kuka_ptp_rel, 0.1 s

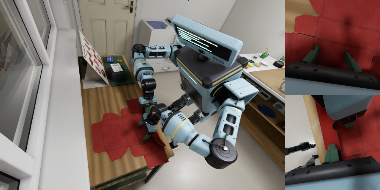R joints 120 17 -97 104 84 -61 1, 450 63 38, 3 38 -92, 100 -6 1, 0. L joints 115 42 -93 113 65 -78 71, 524 166 17, 28 -2 -96, -6 -100 0, 80. Torso joints 318. Base. Camera 775 488 734, -37 -61 -71, -92 37 16

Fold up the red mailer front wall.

R: PTP_REL {A1 -0.02, A2 -0.10, A3 0.02, A4 -0.18, A5 0.04, A6 -0.01, A7 -0.09}
R: GRIP(0.3)
L: GRIP(79.3)
